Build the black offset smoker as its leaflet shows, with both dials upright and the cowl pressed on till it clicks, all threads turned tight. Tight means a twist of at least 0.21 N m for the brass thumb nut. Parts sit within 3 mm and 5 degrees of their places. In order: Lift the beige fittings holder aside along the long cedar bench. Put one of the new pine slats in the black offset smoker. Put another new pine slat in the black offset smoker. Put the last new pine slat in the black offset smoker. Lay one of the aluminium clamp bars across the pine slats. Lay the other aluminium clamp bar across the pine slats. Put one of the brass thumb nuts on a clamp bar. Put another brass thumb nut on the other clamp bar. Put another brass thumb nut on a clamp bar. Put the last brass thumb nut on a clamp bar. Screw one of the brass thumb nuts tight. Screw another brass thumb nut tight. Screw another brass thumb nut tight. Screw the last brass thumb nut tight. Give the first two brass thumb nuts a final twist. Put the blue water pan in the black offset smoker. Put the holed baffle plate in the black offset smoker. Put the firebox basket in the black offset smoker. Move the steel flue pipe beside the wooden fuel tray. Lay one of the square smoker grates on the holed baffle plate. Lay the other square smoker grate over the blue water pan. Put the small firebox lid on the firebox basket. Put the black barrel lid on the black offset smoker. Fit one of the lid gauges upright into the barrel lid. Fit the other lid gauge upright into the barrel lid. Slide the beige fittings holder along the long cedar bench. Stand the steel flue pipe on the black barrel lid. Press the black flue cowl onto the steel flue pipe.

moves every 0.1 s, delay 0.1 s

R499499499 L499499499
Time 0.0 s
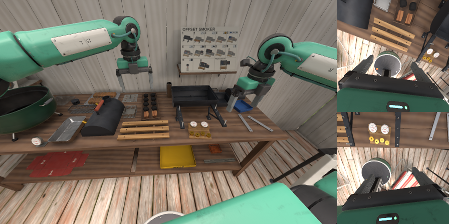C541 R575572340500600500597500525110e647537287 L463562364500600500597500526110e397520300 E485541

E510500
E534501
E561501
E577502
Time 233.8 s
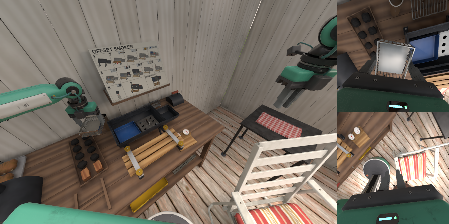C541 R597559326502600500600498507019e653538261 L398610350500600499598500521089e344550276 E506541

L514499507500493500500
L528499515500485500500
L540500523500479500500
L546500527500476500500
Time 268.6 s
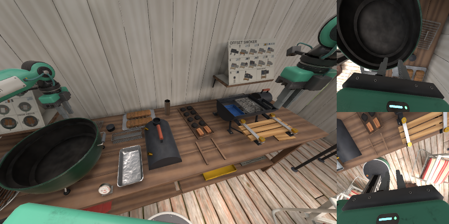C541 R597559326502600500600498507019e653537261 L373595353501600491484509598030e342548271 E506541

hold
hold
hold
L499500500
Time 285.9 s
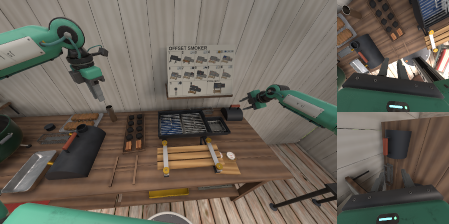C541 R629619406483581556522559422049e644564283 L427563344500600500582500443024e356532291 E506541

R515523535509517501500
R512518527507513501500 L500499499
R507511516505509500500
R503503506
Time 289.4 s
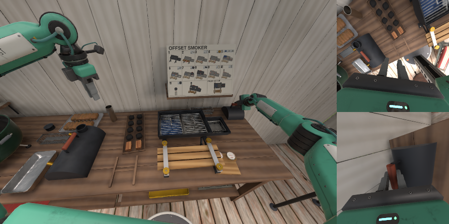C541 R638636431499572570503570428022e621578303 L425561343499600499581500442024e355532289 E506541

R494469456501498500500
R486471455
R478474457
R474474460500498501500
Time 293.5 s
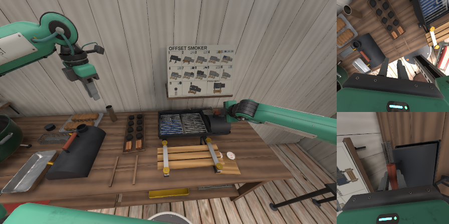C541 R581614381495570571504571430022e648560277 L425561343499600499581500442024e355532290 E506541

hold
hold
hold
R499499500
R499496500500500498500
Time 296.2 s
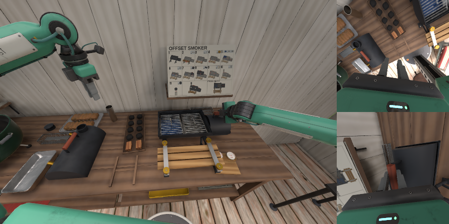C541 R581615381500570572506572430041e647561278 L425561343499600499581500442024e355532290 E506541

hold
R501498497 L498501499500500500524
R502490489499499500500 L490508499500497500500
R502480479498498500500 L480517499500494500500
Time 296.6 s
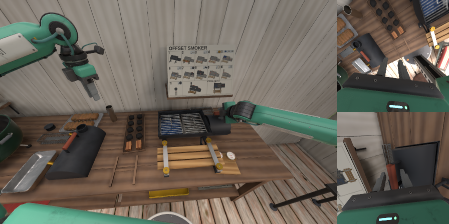C541 R581615380499570571506571430042e647561278 L425562343499600499581500442041e355532290 E506541

R504471470493494499500 L471525498500491500500
R507466464487489498500 L465530498501489500500
R509464462484486498500 L462533499501488500500
R510464462484485497500 L462534499500488500500
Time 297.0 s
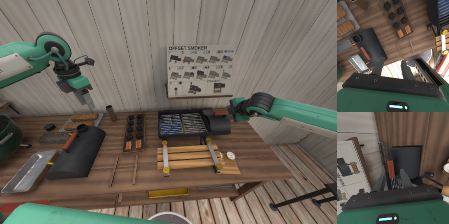C541 R583603367493579561516561423042e652554269 L412574343500600499589500454048e349540283 E506541

R511463463484485496500e505480483 L463534500500489500500
R512463463483485495500 L463533500500489500500
R512463462483485494500 L462533499501488500500
R513463461484486493500 L462533499501488500500
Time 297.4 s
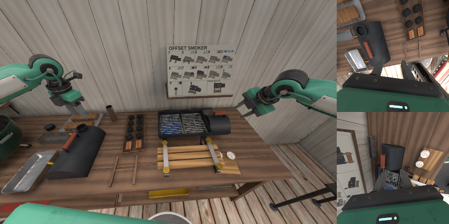C541 R587587351487592538537540416042e655546261 L396588344500600499595500470048e343549272 E506541

R514463461485486492500 L462533500501489500500
R514463462485485491500 L463533500500489501500
R514463464486486491500 L463533499500488501500
R514465466487487491500e496483501 L463533499500488500500
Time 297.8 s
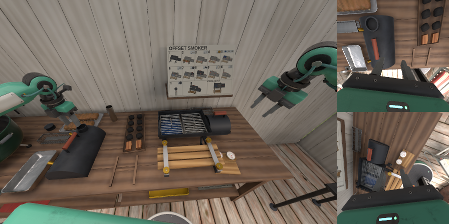C541 R593572335493599515557517420042e655541258 L379603344500600499599500487048e340555262 E506541

R512471471489489492500 L464532499501489500500
R509478478492492493500 L466530499501490501500
R505488488495496496500 L472524500501492501500
L480517500500494500500
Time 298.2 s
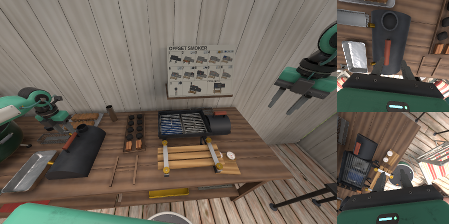C541 R597561324502600501569499428042e654535258 L363618344500600500600500504048e338559255 E506541

L490508500500496500500
L497502499
R501499498
hold
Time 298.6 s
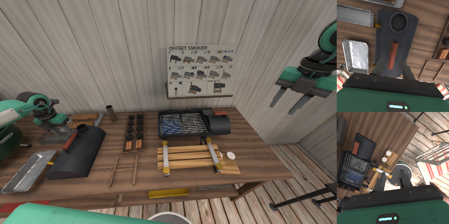C541 R597561324502600500569499428042e654535258 L360621344500600499600500508048e338559254 E506541

hold
hold
L502498499
hold
hold
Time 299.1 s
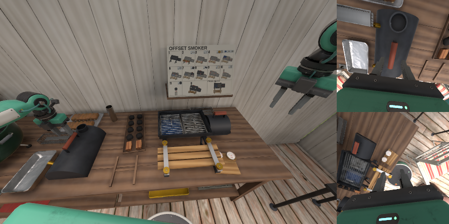C541 R597561324502600500569499428042e654535258 L360621344500600500600500508048e338559254 E506541

hold
L500512499
L499524499
L499530499
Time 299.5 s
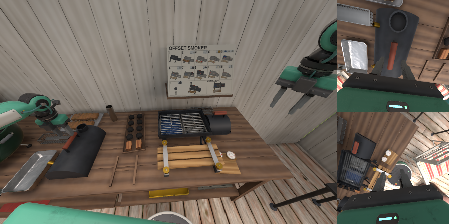C541 R597561324502600500569499428042e654535258 L360624344500600499600500508048e338559255 E506541

L500530499
L500524498
L500516499
L500507499
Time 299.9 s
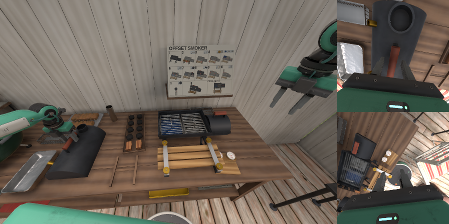C541 R597561324502600500569499428042e654535258 L360636344500600499600500507048e338559256 E506541

hold
hold
L500499499500500500460
L500499499500500500460
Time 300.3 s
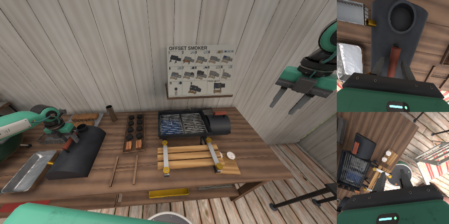C541 R597561324502600500569499428042e654535258 L360637344500600500600500507048e339559257 E506541

L501499499500500500460
L501499499500500500478
hold
hold
L502484499500499500500
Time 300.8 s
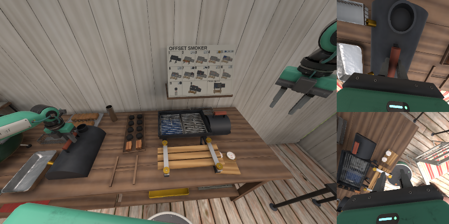C541 R597561324502600500569499428042e654535258 L360637344500600499600500507022e339559257 E506541

L505469500500497500500
L514454503501493501500
L523444504502489501500
L530443505502487500500
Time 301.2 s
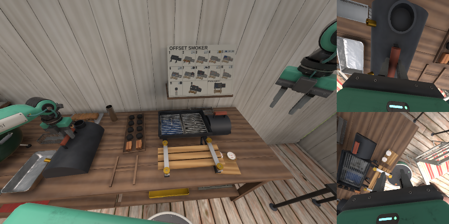C541 R598560324502600500569498428042e654535257 L364625344499600499599501516022e339559256 E506541

L532447505501487500500
L533450506500488500500
L534451506501488500500
L538456506501487500500
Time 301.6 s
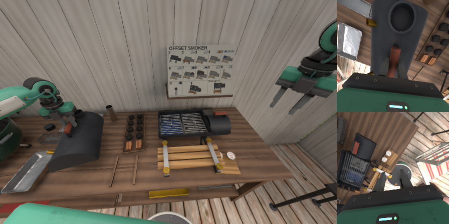C541 R597561324502600500569498428042e654535257 L376605347499600499594501535022e340557261 E506541

L543461507501487500500e509486529
L548470508500488500500e511485533
L551478509501488500500e514483535
L554487509500488500500
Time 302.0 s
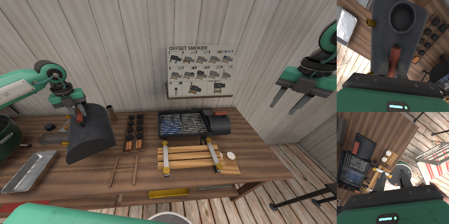C541 R597561324502600500569499428042e654535257 L395592350500600499584501554022e343552273 E506541

L554491509500488500500
L554494508501488500500
L554494508501488500500
L554493508500488500500e528488540
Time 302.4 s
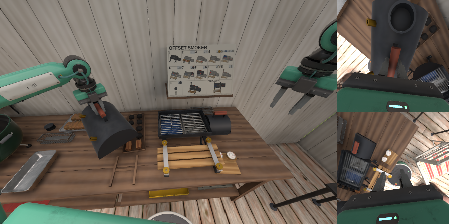C541 R597561324502600500569498428042e654535257 L417590355499600499572501570022e351546288 E506541

L554493509500488500500e531485539
L554494509501488500500e532488537
L554494509501488500500e535489536
L553494509501488500500e538489535
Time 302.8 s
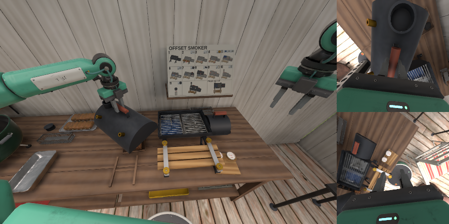C541 R597561324502600500569499428042e654535257 L440589359499600499557501582022e363541304 E506541

L553494509500488500500e540489533
L553494509500488500500e543491532
L553494509501488500500e544492529
L553494509501487500500e545492526
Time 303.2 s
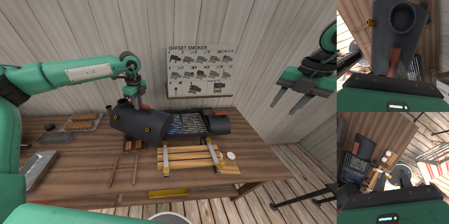C541 R597561324502600500569499428042e653535257 L463589363499600499539501592022e380537318 E506541

L552494508500487500500e547493524
L552494508500488500500e549494522
L552494509501488499500e550495519
L552494509501488499500e551496516
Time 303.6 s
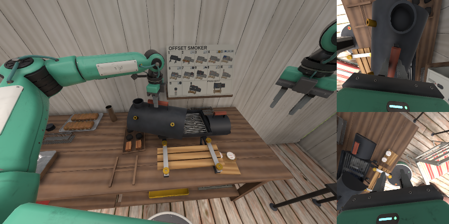C541 R597561323502600500569499428042e653535257 L486588368500600499520501598022e399534329 E506541

L552494509501488500500e553497514
L551494509501488500500e554497511
L548494508500488500500e551498507
L538494506500491500500e542500504
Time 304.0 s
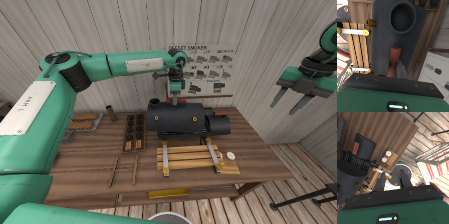C541 R597561323502600500569499428042e653535257 L511588372500600499498501600022e426532335 E506541

L527493505501494500500e532500502
L513494503501497500500e518499500
hold
hold
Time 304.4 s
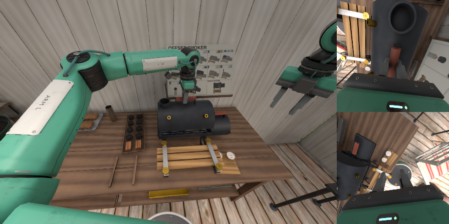C541 R597561323502600500569499428042e653535257 L519587374500600499492501600022e434532336 E506541

hold
hold
hold
L498495498
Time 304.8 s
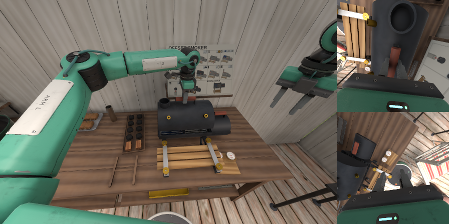C541 R597561323502600500569499428042e653535257 L519587374500600499492501600022e435532335 E506541

L496495498
hold
hold
L499495498
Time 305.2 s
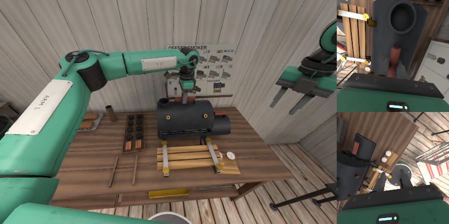C541 R597561323502600500569499428042e653535257 L519587374500600499492501600022e434532335 E506541

hold
L499499498
L499509498500500499500
L498515498
L498514498
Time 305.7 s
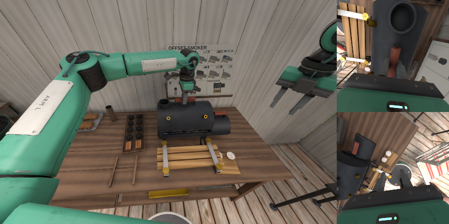C541 R597561323502600500569499428042e653535257 L519590374500600500492501600022e434533336 E506541

L499508498500500500500
L500505498
L499502498
hold
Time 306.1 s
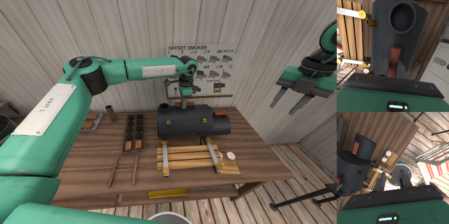C541 R597561323502600500569499428042e653535257 L519596374501600499492501600022e433537336 E506541

hold
hold
hold
L499498498
R499501499500500500524
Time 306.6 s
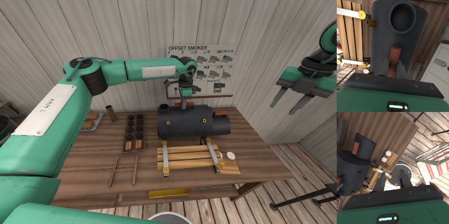C541 R597561323502600500569499428042e653535257 L519596374501600499492501600022e433537337 E506541

R496512500499500501500 L499498498
R493524502498500502500 L499501498500500499520
R490536504497500503500
R487544505497500504500 L497498499
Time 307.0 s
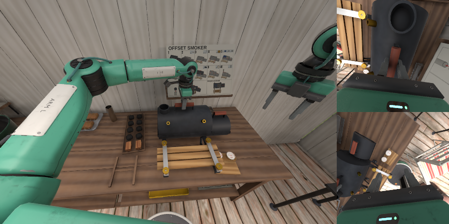C541 R596568325500600498569499428066e653539258 L518597374501600499492501600042e432537337 E506541

R487548506496500505500e500515508 L496485499500501500500
R488548505496500505500e500513507 L492472497500504500500
R488547505497501505500e498513510 L477468491500511500500
R487547505497501504500e497515513 L461471486500518500500
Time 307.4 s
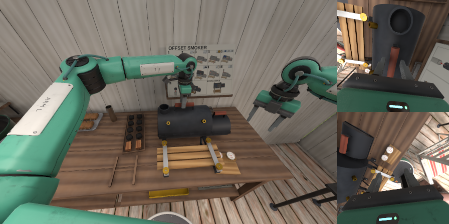C541 R591587327494600493569499428066e653543260 L517591373501600499495501600042e431534336 E506541

R487547505496500504500e497515513 L450478483500521500500
R487547506496500505500e495515515 L447482482500522500500
R488548506497500505500e494516516 L447485482500522500500
R489548506497501504500 L448485482500522501500
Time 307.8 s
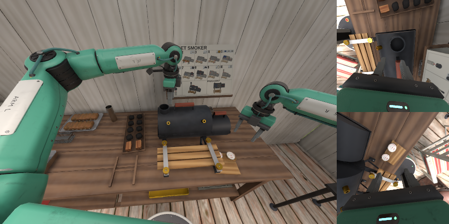C541 R587608330487598487569499427066e652549266 L499581367501600500523500597042e412530332 E506541

R488548505496501504500 L448486481499522501500
R488547505496500505500 L448486481499522500500
R488545506497500505500 L447486482499522500500
R489542505498500504500e490517518 L447486482500522501500e458502474
